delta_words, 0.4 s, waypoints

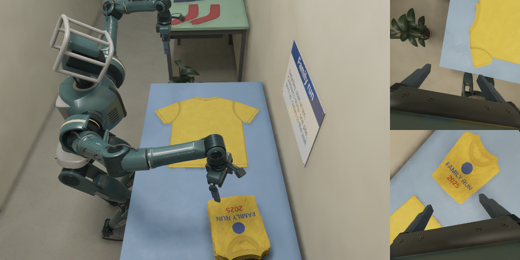R 75 911 605, 17 99 0, -42 8 -90, 110. L -163 822 1388, 0 100 0, 0 0 -100, 110. Base. Camera 1906, -2 72 69, 100 3 0

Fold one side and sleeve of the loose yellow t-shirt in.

R right 0 L left 28 down 44 away 36 tipnear 7 cw 2 tipright 1 B500500500
